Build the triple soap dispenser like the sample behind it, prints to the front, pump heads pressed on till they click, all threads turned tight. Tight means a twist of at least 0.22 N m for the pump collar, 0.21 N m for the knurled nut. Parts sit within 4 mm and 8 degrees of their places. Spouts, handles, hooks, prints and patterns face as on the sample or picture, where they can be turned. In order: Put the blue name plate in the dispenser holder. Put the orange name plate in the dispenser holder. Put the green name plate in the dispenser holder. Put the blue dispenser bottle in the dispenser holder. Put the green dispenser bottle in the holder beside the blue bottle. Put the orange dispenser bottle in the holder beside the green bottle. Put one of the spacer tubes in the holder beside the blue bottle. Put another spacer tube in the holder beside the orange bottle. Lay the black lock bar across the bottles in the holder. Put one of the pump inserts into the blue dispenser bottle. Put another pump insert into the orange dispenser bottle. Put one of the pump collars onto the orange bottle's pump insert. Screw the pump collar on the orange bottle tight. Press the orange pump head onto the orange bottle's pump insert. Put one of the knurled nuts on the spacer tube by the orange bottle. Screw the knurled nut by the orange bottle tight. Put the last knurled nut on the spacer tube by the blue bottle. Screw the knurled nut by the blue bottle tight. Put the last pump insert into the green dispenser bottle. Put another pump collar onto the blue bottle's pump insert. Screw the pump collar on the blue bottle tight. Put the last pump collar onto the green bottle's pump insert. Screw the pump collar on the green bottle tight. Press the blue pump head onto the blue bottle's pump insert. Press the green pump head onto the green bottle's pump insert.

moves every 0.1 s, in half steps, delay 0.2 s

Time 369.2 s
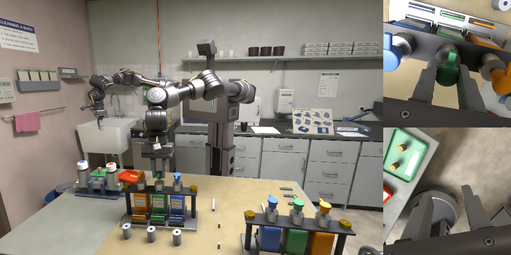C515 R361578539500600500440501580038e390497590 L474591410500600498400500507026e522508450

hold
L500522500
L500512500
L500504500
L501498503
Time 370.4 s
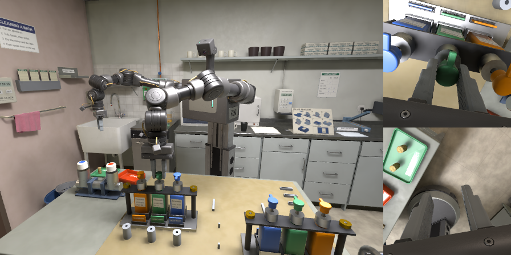C515 R360578538500600500440500580038e390497590 L474590410500600499400500508026e522507451

hold
L500494500499500502512
hold
hold
hold
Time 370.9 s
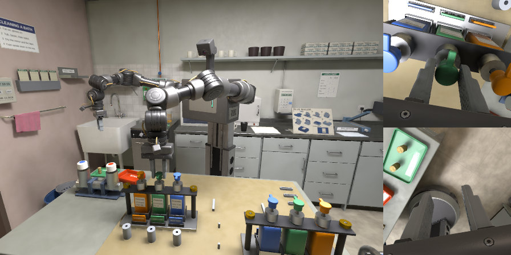C515 R360578538501600500440500580038e390497590 L474590410500600499400500507038e523506450

L502488501
L503462503
L514450515
L533456539
L552464563501500498540e588458454
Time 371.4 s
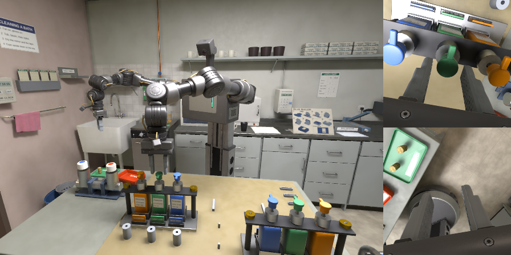C515 R360578538501600500440500580038e390497590 L475583412500600499400500507038e526501449

L569464581501500498540e606464452
L579466591502502501540e605450464
L586470602502502501531e600442480
L587474608e587454488
L589480611e575454498
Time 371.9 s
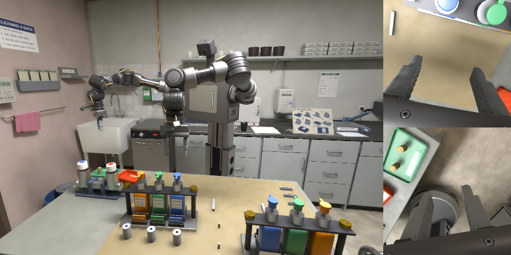C515 R361578538501600500440500580038e390497590 L493574433499600499400499508078e552487439

L582486600e560460504
L568494579e542478502
L546500552
L522502527
hold
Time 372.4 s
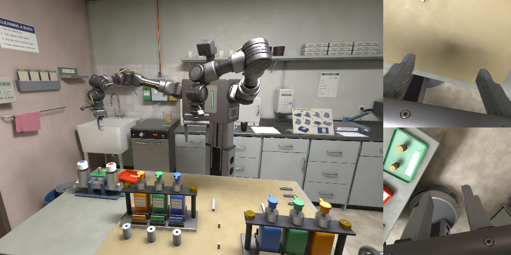C515 R361578538500600500440500580038e390497590 L512570456499600499400499508080e567479439

hold
hold
hold
hold
hold
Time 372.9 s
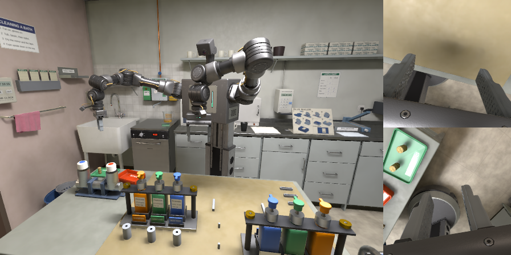C515 R360578538501600500440500580038e390497590 L513570457500600500400500508080e567479439

hold
hold
hold
hold
hold
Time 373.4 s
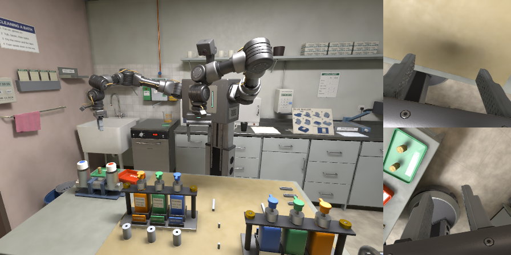C515 R360578538501600500440500580038e390497590 L513570457500600500400500508080e567479439

hold
hold
hold
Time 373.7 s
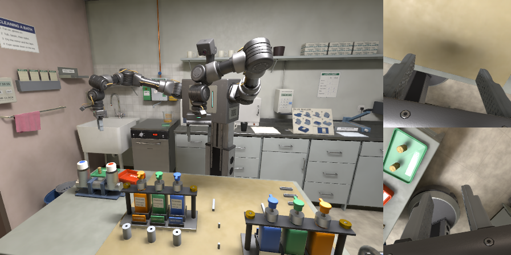C515 R361578538500600500440500580038e390497590 L513570457500600500400500508080e567479439

L500500500
done
